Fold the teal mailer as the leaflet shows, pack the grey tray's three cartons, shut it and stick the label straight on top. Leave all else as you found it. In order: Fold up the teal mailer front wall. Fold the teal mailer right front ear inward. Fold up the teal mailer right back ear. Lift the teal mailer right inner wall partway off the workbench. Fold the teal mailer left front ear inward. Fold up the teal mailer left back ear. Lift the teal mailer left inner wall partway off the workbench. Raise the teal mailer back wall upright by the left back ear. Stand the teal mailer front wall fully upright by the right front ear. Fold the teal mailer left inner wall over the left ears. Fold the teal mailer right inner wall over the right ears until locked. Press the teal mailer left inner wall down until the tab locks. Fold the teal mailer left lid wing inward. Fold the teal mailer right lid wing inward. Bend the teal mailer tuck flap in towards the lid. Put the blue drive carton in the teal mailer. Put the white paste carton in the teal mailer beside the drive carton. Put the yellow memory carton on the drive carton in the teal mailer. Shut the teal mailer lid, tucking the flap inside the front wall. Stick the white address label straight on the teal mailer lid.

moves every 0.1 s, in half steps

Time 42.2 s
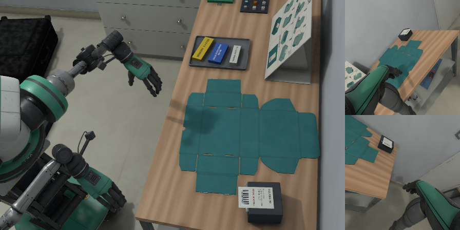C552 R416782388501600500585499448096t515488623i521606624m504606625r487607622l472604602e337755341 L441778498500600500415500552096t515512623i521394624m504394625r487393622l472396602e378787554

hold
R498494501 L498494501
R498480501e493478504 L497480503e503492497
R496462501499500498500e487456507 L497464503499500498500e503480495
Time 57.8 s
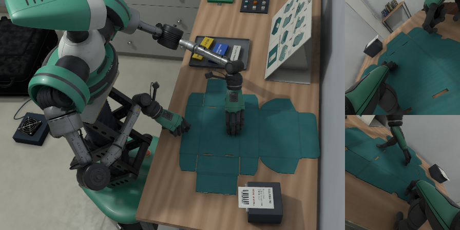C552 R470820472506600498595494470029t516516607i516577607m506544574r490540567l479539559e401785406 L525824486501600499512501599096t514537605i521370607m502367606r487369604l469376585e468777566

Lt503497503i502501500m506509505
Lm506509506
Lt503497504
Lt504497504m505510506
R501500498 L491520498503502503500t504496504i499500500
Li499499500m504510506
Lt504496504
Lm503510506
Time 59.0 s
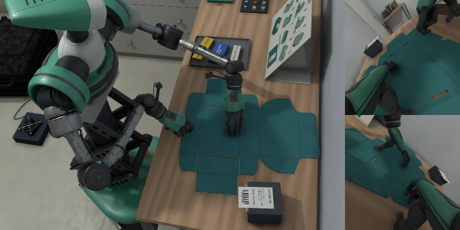C552 R475816469504600499596496473029t516516607i516577607m506544574r490540567l479539559e402784405 L525823486501600498513502599096t515537606i521370607m505370609r487369604l469376585e468777566

R581482446502488508500 L494510500t504496504
R589494439500488508500 L494508502
R591496439500488506500e529468486 L494504502
R591498439502488506500 L496502501t503496503
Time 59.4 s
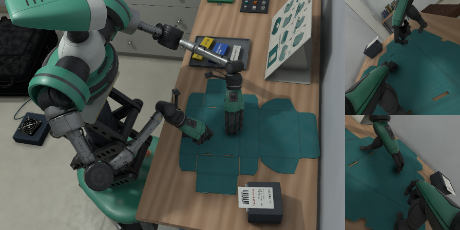C552 R490815458498600499598501480029t516516607i516577607m506544574r490540567l479539559e407778402 L524823486500600498513502599096t516536607i521370607m505372610r487369604l469376585e468777566

R591498439502488506500 L497500503m502506503
R589498439502488506500 L497498503
R589498439502488506500 L499496502t501499501m500503502
R590498441502488506500 L499494502t500500499m500501501
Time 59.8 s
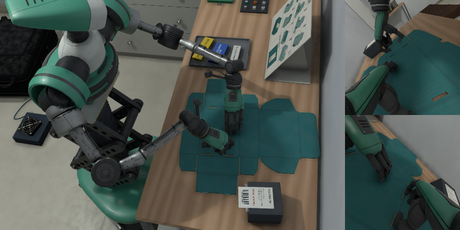C552 R511815444492600500599508490029t516516607i516578607m506544574r490540567l479539559e415773403 L524822486500600499513501599096t518533609i521370607m506376612r487369604l469376584e468777566

R590500441500488506500 L501492502t498502498m499499500
R590500441500488506500 L500490500t497503498m499496498
R589500439500488506500 L500490500m498495496
R587504444500488506500 L500490500m499495497
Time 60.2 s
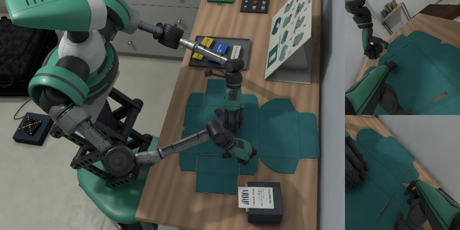C552 R529814431487599500599513499029t516516607i516578607m506544574r490540567l479539559e427767410 L524820486500600500513500599096t515536607i521370607m504372609r487369604l469376584e468776567

R578514451499490504500 L500490500t500501499l500499499
R561530465501492502500 L500490500
R539544482 L500492500
R513542493 L500492500
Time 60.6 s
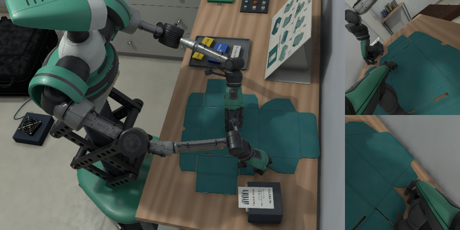C552 R540821425484599501599516504029t516516607i516578607m506544574r490540567l479539559e440760422 L524819486500600500513500599096t516536606i521370607m504370608r487369604l469375583e469776567

R486524495
R469510492
R460502488e460520449
R457502485e460516451
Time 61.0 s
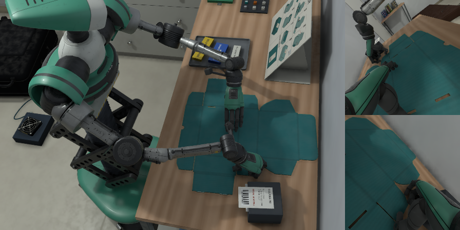C552 R534823423485599500599515504030t516516607i516578608m506544574r490540567l479539559e435764417 L524818486500600500513500599096t516536606i521370607m504370608r487369604l469375583e469775567

R457502485i500499500e459516455
R457500485
R458500482
R468484488
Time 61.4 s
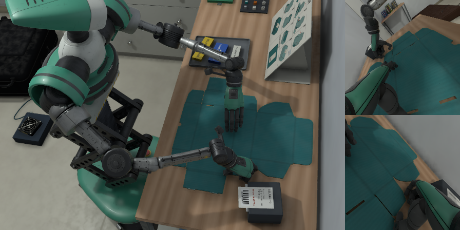C552 R526823420485599499599515503029t516516607i516578608m506544574r490540567l479539559e426767408 L524818486500600500513500599096t516536606i521370607m504370608r487369604l469375583e469775567

R488456501 L500500500
R486448524500504500500 L502502501
R459468550499510496500
R432494565498514494500 L502502499
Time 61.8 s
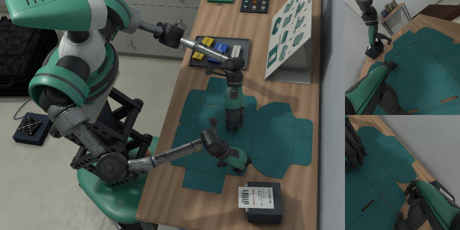C552 R520815426487599500599513499029t516516607i516577608m506544574r490540567l479539559e422767403 L524819486500600500513500599096t516536606i521370607m504370608r487369604l469375583e469775567

R422502572498514492500 L499500498500502500500
R422504572500514494500 L502500499
R424506574500512494500 L502502499
R424506574500512494500e465518493 L502502499
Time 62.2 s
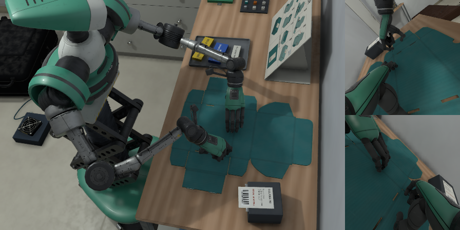C552 R504816441493600500599507489029t516516607i516577608m506544574r490540567l479539559e411772400 L525819486499600500514500599096t516536606i521370607m504370608r487369604l469375583e469775566

R424504574498514494500 L502502499
R424504572498514494500
R424506572498514492500 L502502499
R424506572500514492500 L502502499500502500500
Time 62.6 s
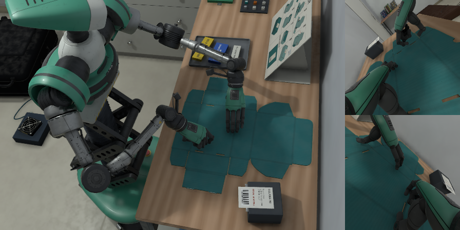C552 R489817456499600499598500479029t516516607i516577608m506544574r490540567l479539559e405777400 L525819486499600500514500599096t516536606i521370607m504370608r487369604l469375583e469775565

R424506574500514494500 L502502499
R424504574498512494500e493532529 L502500499
R424504574498512494500e498532533 L502500499
R440504555498510494500
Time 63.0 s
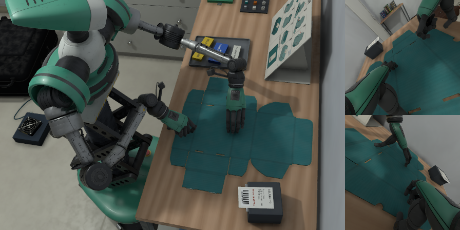C552 R474818471505600499595495470029t516516607i516577608m506544574r490540567l479539559e403784406 L526820486499600500515500599096t516536606i521370607m504370608r487369604l469375583e469775565

R470502529
hold
hold
hold
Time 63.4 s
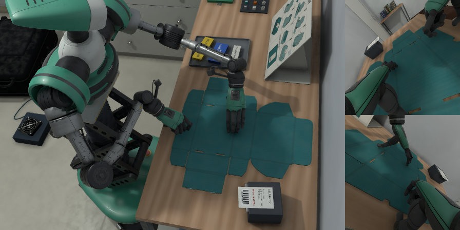C552 R472818473505600498595494469029t516516607i516577608m506544574r490540567l479539559e403786408 L526820486499600500515500599096t516536606i521370607m504370608r487369604l469375583e469775565

R502504499500496500500 L502514516500492500500
R506508500500494500500 L503528528500486500500
R506510500500492500500 L502534522
R506508500500490500500 L500528508499496498500
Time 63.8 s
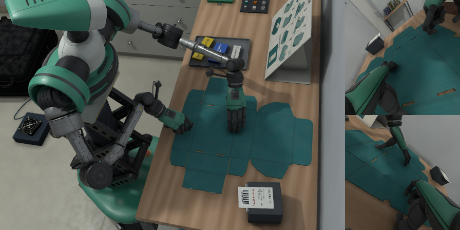C552 R473819473506600499596494473029t516516607i516577608m506544574r490540567l479539559e402785408 L526823489500600499508501600096t516537606i521370607m505368607r487369604l469375583e468777568

Lm499502501
L499522504t499499501
R504502499 Lm498503502
Lm498503503
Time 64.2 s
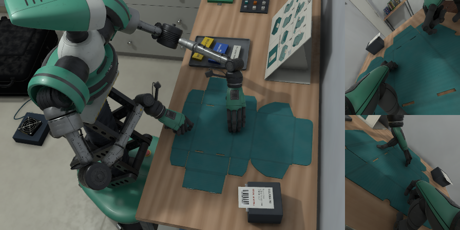C552 R473820473506600499597494475029t516516607i516577608m506544574r490540567l479539559e402785407 L526824489501600499508501600096t515537605i521370607m505368606r487369604l469375583e467777568

Lm498504503
R502510499 Lm498504504
R502520499 Lt500499502i500501500m497505504
R502526501
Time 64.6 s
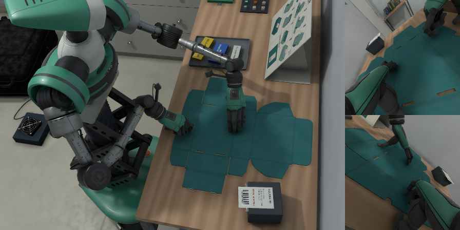C552 R473822473506600499597494475029t516516607i516577608m506544574r490540567l479539559e401785407 L526824489501600499508501600096t515537606i521370607m505368607r487369604l469375583e467777568

R504524501 L501522504t500498502m497506504
R510516497 Lm497506505
R515510496
R521510494 Lm497507505
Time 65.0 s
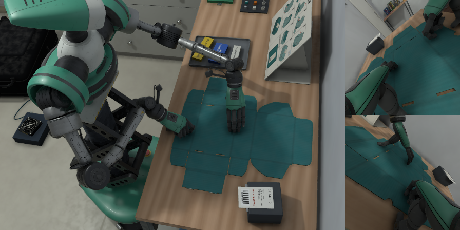C552 R474824473506600499597494475028t516516607i516576607m506544574r490540567l479539559e401786407 L526823489501600499508501600096t515537606i521371607m504368607r487369604l469375583e467777568

R521510494 Lt500498502
R515506496497500490500i500502501 L501524504
R509504496494500479500t501500500i499502501 Lm497508504
R505502497493500473500 Lt500498503m497508505
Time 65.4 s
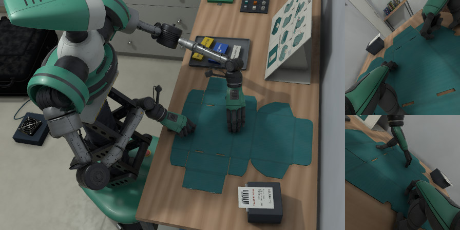C552 R476823472515599497596485476030t516515607i516578608m506544574r490540567l479539559e401786407 L526824489501600498508501600096t515537605i521371607m504368607r487369604l469375583e467777568

R505502497493500473500e486500493 Lm497509505
R506502498493500473500t500502500
R508502498492502471500 Lm498509505
R507500496492502469500i500499500 Lt501497502
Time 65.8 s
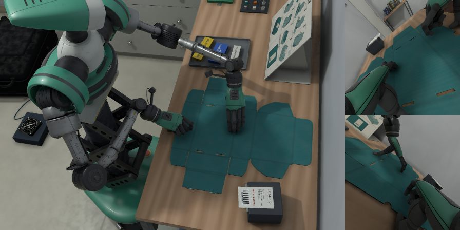C552 R476821473533594492591466477030t515515607i516578608m506544574r490540567l479539559e398786406 L526823489502600499508501600096t515537606i521371607m503368607r487369604l469375583e467777568

R507496496491502465500t501502499 Lm498510505
R507494496491500465500t501503499
R507492496490500463500 Lt501497503
R507490496490500463500t501504498e492502500 Lm499510505
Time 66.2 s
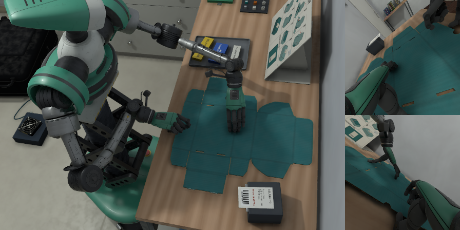C552 R476818472550585487583448479030t516515608i516577608m506544574r490540567l479539559e394787406 L526824489501600498508502600096t515537605i521371607m503368607r487369604l469375583e467777568

R506488498490500461500e494502502 Lm500511506
R508486498489500459500e495502503
R506484500492500463500e497504505 Lt501496504
R516472498496500476500 Lm500511506
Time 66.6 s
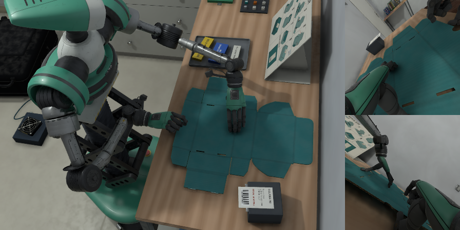C552 R476814472571568482566427483028t516517606i516577608m506544574r490540567l479539559e392788406 L526823489501600499508501600096t515537605i521371607m503369608r487369604l469375583e467777568

R528458495
R541452491501502504500 Lm501511506
R549456491504502514500 Lm503511505
R558464491505500517500 Lm503511506
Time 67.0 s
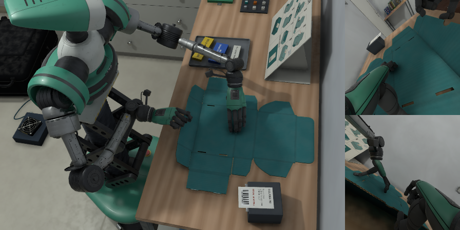C552 R482806470568572483569430482027t515518606i516577608m506544574r490540567l479539559e395786405 L527823489502600498507501600096t515537606i521371607m501369608r487369604l469375583e467777568

R559472489505500517500t503501500 Lm504511506
R560482486505500519500t503500500e537484501 Lm504512506
R561490488505500519500e538484502 Lm505512506
R560500486505500517500e536486503
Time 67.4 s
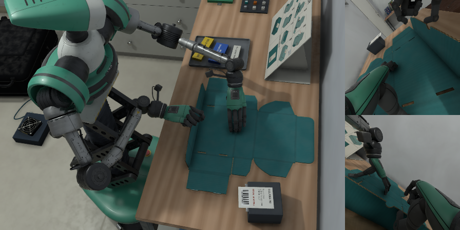C552 R493803468557581485578441480027t517518606i516577608m506544574r490540567l479539559e402783405 L527823489502600498507502600096t515537606i521371607m502370608r487369604l469375583e467777568

R559512487505500517500t501499500
R557524487505500517500 Lm505511505
R553528488505500517500t500499500
R546536488505500517500t499498501
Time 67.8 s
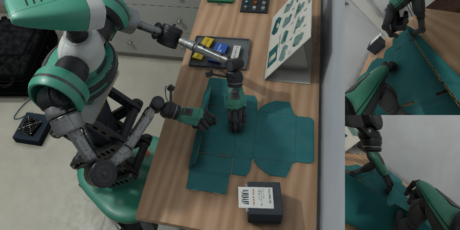C552 R502807466547587488585451479027t518519606i516577608m506544574r490540567l479539559e408782407 L527823489502600498507502600096t515537606i521371607m504371608r487369604l469375583e467777568

R541540489504500515500
R533538491504500514500t499497501
R523532494503500510500 Lm503509505
R517528493502502506500 Lm503508505
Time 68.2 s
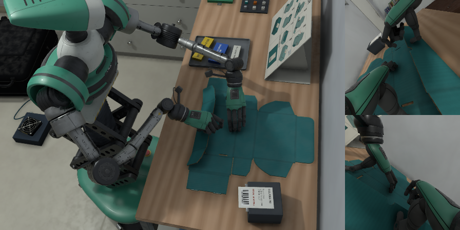C552 R506812465539591491589460478028t515517606i516577608m506544574r490540567l479539559e411782409 L526823489502600498507502600096t514536606i521371607m505372608r487369604l469375583e467777568

hold
Lm503507505
R513524493 Lt503496503
R509520494499500498500 Lm501506505
R493498498497500488500e489498490 Lm501505504
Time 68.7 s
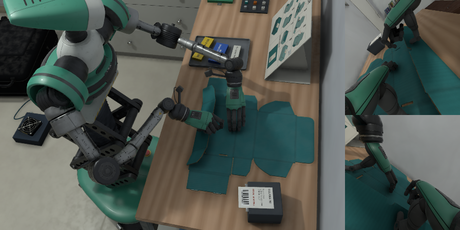C552 R506812465538592491589460477028t515517606i516577608m506544574r490540567l479539559e411782409 L526823489502600498507502600096t513536606i521371607m506372609r487369604l469375583e467777568

R472474503494500479500 Lt504497503m500505504
R451462511493500475500t501497501 Lm499504504
R436460515493500475500t500496502i499503502
R427470515493498475500t500489510i499508510 Lt502496503m498503503
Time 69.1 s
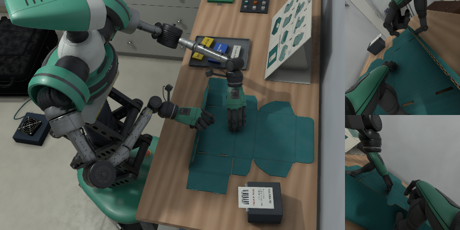C552 R498805466552585487582447479032t516514608i516578608m506544574r490540567l479539559e405783406 L527823489502600497508503600096t516536606i521371607m507372610r487369604l469375583e467777568

R427478513495494481500t499485515i499510517e458498476 Lm497503502
R438478502499484498500t498485514i500515514 Lm497502502
R456472489500476515500t499492507 Lm496502502
R465472478497470521500t501500502 Lt502497502
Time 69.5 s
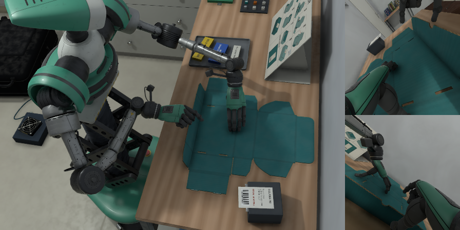C552 R485799467556583491582444488058t515497624i515595626m506544574r490540567l479539559e398779399 L526823489501600498508502600096t515536606i521371607m506372609r487369604l469375583e467777568

R470480471495468522500t500501500i500501500 Lm496501502
R480488462493466520500 Lm496501502
R488496456490466517500 Lt502498502m496500502
R492500453488466516500
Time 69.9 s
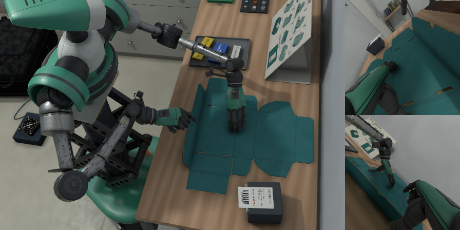C552 R479797460545589498589456512057t515498624i515596626m506544574r490540567l479539559e389764386 L526823489501600498509502600096t515536606i521371607m504370608r487369604l469375583e467777568

R488500454488466516500 Lt501498502
R482500455487466514500 Lt501498502m497502503
R474502457487466514500
R468504459485466514500 Lt501498502
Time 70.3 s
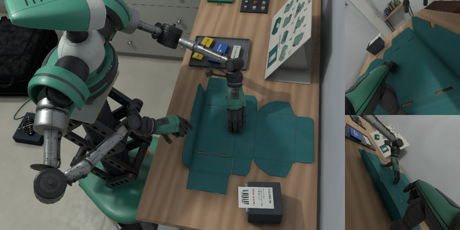C552 R474797451536593498587467537057t515498624i515596626m506544574r490540567l479539559e379749380 L526823489501600498508502600096t515537605i521371607m502368608r487369604l469375583e467777568

R465502460486466516500 Lm499504503
R467502461488466516500 Lm500505503
R471502460488466516500 Lt501498502m500506503
R475504459487466514500 Lm501506503
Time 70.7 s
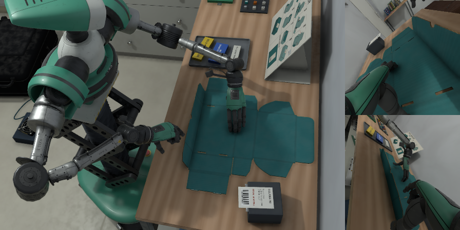C552 R468797444528596497579479557057t515498624i515596626m506544574r490540567l479539559e370739379 L526824489501600498508502600096t515537605i521371607m502367608r487369604l469375583e467777568

R475504459485464514500 Lt501498502m501507504
R477504459485464514500 Lt501498502
R478502462487466514500 L497522505503500503500m501507504
R488500476492478510500 Lm502508504
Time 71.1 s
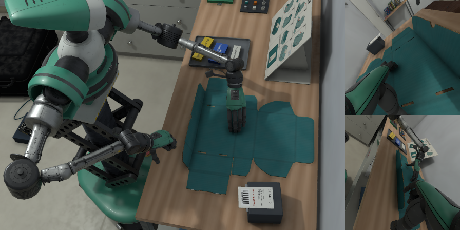C552 R461798434520598492562494578057t515498624i515596626m506544574r490540567l479539559e366735379 L527824489501600498508502600096t515537605i521371607m503368607r487369604l469375583e467777568

hold
Lm502508505
R502502501 Lm502509505
hold
hold
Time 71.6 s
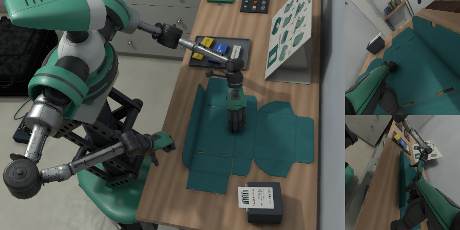C552 R460798433518598491559496581057t515498624i515596626m506544574r490540567l479539559e367735379 L527824489501600499507501600096t515537605i521371607m503368607r487369604l469375583e467777568

R502502501 Lm502510506
R503502503
Lm502511506
hold
hold
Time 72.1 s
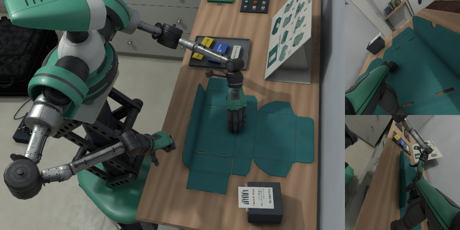C552 R460798434518598491559496580057t515498624i515596626m506544574r490540567l479539559e367735379 L527824489501600498507502600096t515537605i521371607m503368607r487369604l469375583e467777568

R508532492500496500500 Lm503512506
R517562485500494500500
R519576485500494500500
R519568487497494497500 Lm502512507
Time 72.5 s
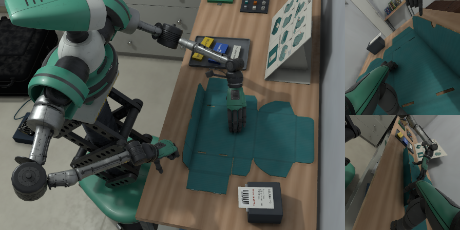C552 R463810431518598492556496583057t515498624i515596626m506544574r490540567l479539559e370739379 L527824489501600498507502600096t515537605i521371607m504369607r487369604l469375583e467777568

R529548476496492493500 Lm502512507
R543522466494490491500 Lt500498502
R555506465496492493500
R564500475497496497500e544516501
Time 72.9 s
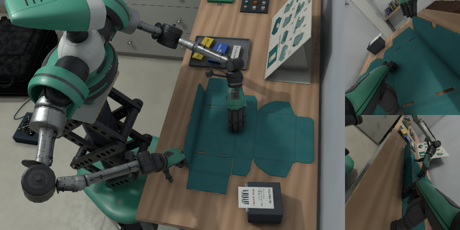C552 R472814425524597491551496586057t515498624i515596626m506544574r490540567l479539559e375743379 L527823489501600498507502600096t515537605i521371607m504370608r487369604l469375583e467777568

R567496488498500509500
R571496502498504523500 Lm501512506
R567488518498506532500 Lt501498502
R559484526497506534500i499501499 Lm501511506
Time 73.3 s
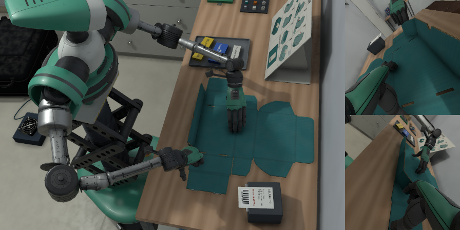C552 R484813426507599489553505585056t515498624i515595626m506544574r490540567l479539559e391748381 L527823489501600498507502600096t515537605i521371607m505370608r487369604l469375583e467777568

R548482533495506536500
R539482539493506537500
R533484545489504536500
R526484551486504535500i500502500
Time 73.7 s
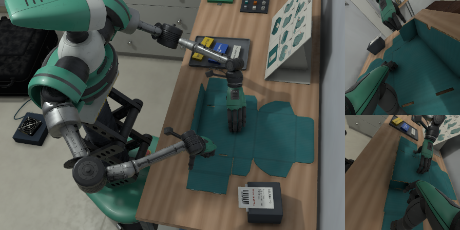C552 R491809434481597484552524582057t515498624i515595625m506544574r490540567l479539559e411750388 L527823489501600498507502600096t515537605i521371607m505370608r487369604l469375583e467777568

R516486560483506531500
R507486564482506527500
R490490563485502521500e548486533
R476494558488500511500 Lm500511505
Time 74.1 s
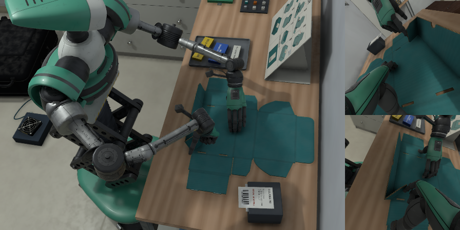C552 R490806446464590475549541577057t515498624i514597625m506544574r490540567l479539559e425748397 L527823489501600498507502600096t515537605i521371607m505370608r487369604l469375583e467777568

R465498547493500506500
R464500534497500503500i501500500
R475502517
hold
